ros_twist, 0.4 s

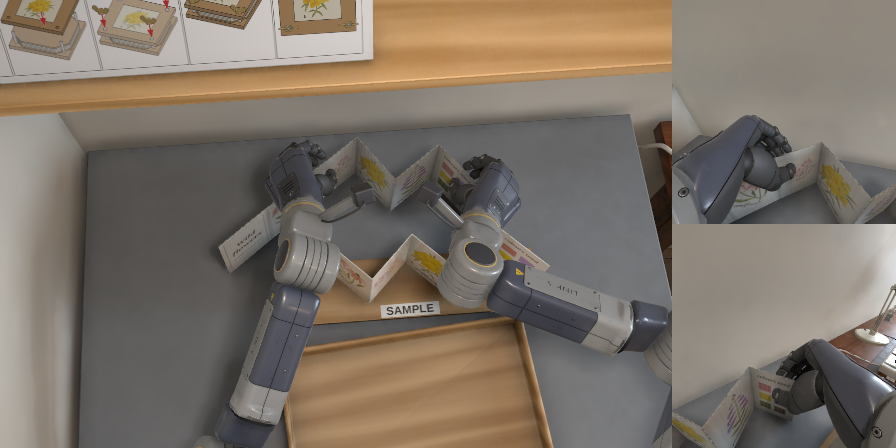R 621 -154 116, 58 14 -80, 47 -86 19, 16, tips 15 31 125, 21 62 126, 4 62 125, -12 62 121, -28 64 109. L 679 48 118, 40 -45 -80, -88 -42 -21, 15, tips 15 -32 124, 21 -62 125, 4 -62 125, -13 -62 122, -28 -64 110. Base. Camera 180 133 1229, 34 -7 -94, -20 -98 0

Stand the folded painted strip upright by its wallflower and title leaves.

right_twist: {linear: {x: 0.013, y: 0.025, z: 0.094}, angular: {x: -0.03, y: 0.05, z: 0.02}}
right_gripper: {position: 0.023}
right_thumb: {thumb_x: -0.001, thumb_y: -0.004, thumb_z: 0.001}
right_index: {index_x: 0.000, index_y: 0.008, index_z: 0.000}
right_middle: {middle_x: 0.000, middle_y: 0.007, middle_z: 0.000}
right_ring: {ring_x: 0.000, ring_y: 0.006, ring_z: 0.000}
right_little: {little_x: -0.002, little_y: 0.007, little_z: 0.000}
left_twist: {linear: {x: -0.022, y: 0.040, z: 0.091}, angular: {x: -0.04, y: -0.01, z: 0.00}}
left_gripper: {position: 0.023}
left_thumb: {thumb_x: 0.000, thumb_y: 0.006, thumb_z: 0.000}
left_index: {index_x: -0.001, index_y: -0.008, index_z: 0.000}
left_middle: {middle_x: 0.000, middle_y: -0.006, middle_z: 0.000}
left_ring: {ring_x: 0.001, ring_y: -0.006, ring_z: 0.001}
left_little: {little_x: 0.000, little_y: -0.005, little_z: 0.000}
cmd_vel: {linear: {x: 0.000, y: 0.000}, angular: {z: 0.000}}
